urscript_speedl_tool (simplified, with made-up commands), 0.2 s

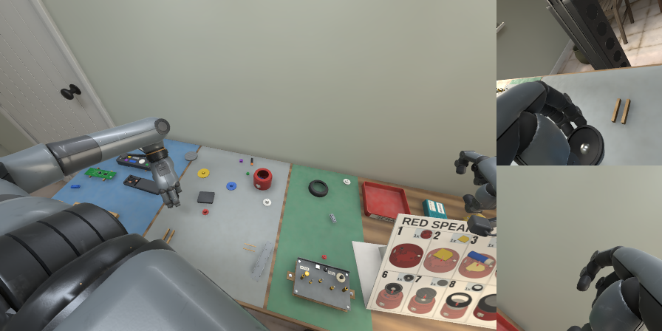R 458 351 261, 28 87 41, 19 -46 87, 26, tips 17 17 108, 27 75 109, 6 44 74, -13 40 67. L -264 587 388, 0 100 -1, -52 1 85, 46, tips 17 -15 124, 26 -78 125, 6 -78 124, -13 -41 57. Base. Camera 1515, 0 74 67, 100 0 0

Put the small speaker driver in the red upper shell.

right: speedl(in_tool([0.000, 0.000, 0.000, 0.00, 0.00, 0.00]), a=5)
right: rq_move(185)
right: set_thumb([0.000, 0.000, 0.000])
right: set_index([0.000, 0.000, 0.000])
right: set_middle([0.000, 0.000, 0.000])
right: set_ring([0.000, 0.000, 0.000])
left: speedl(in_tool([-0.229, -0.037, -0.057, 0.02, -0.02, -0.44]), a=5)
left: rq_move(171)
left: set_thumb([0.000, 0.000, 0.000])
left: set_index([0.000, 0.000, 0.000])
left: set_middle([0.000, 0.000, 0.000])
left: set_ring([0.000, 0.000, 0.000])
set_base([0.000, 0.000, 0.00])
